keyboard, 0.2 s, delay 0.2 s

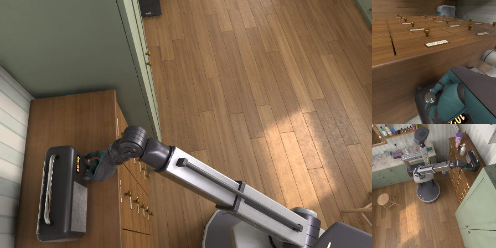R -306 809 234, -88 36 31, 1 67 -74, 3, tips 15 30 121, 16 66 123, 7 32 71, -8 28 65, -17 31 57. Camera 2205, 1 91 42, 100 -1 0

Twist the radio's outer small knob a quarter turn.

> r1 w1 k7 l1 x3
